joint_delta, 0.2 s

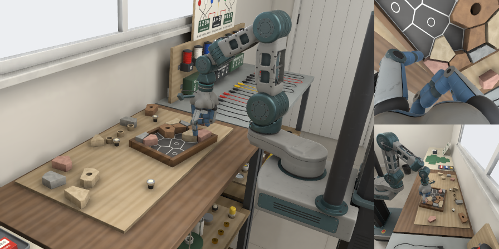R joints 17 -7 -2 135 0 46 80, 478 -94 86, 1 0 -100, 0 -100 0, 85, tips 0 -52 158, -23 0 97, 0 52 158, 15 0 130. Torso joints 565. Base. Camera -81 1128 719, 41 -81 -42, -88 -48 6

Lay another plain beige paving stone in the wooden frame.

R448495483489504521555499t500500500i499500502m500500500r503500497 B500500500
